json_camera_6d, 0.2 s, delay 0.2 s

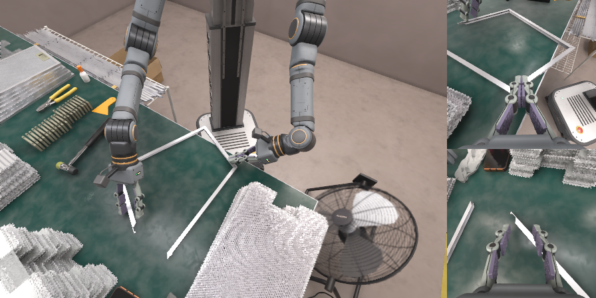R -268 175 654, -2 95 30, -95 -11 29, 45. L 36 34 759, -83 27 49, 6 -83 56, 0. Camera 1436, 1 -56 -83
{"right": {"position": [-0.268, 0.175, 0.654], "rotation": [-0.313, 0.278, -0.908, -0.949, -0.114, 0.293], "gripper": 0.045}, "left": {"position": [0.036, 0.034, 0.759], "rotation": [-0.555, -0.494, -0.669, 0.059, -0.826, 0.561], "gripper": 0.000}}

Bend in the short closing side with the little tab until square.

{"right": {"position": [-0.259, 0.174, 0.660], "rotation": [-0.289, 0.303, -0.908, -0.957, -0.076, 0.279], "gripper": 0.044}, "left": {"position": [0.036, 0.037, 0.766], "rotation": [-0.565, -0.488, -0.666, 0.056, -0.828, 0.558], "gripper": 0.000}}
